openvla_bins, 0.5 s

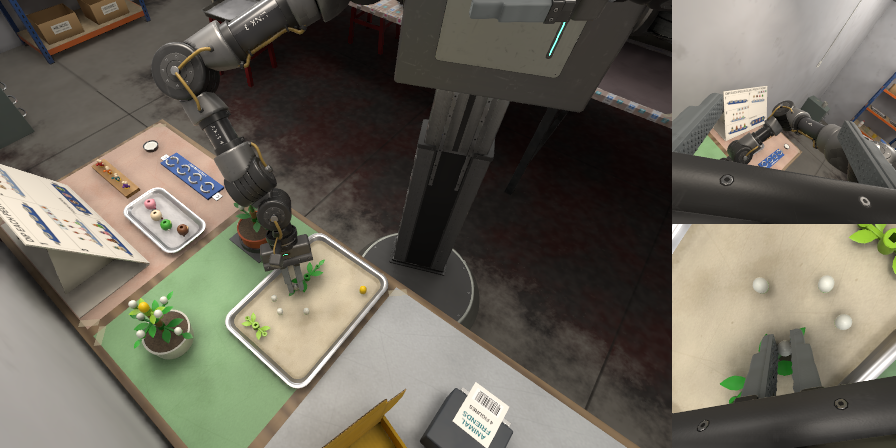R -97 147 931, 16 86 48, -97 23 -9, 14. L 158 -279 422, -99 -7 14, 11 -93 36, 110. Camera 865, 0 -60 -80

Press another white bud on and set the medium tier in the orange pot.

128 128 127 128 128 128 67 128 128 128 128 128 128 255
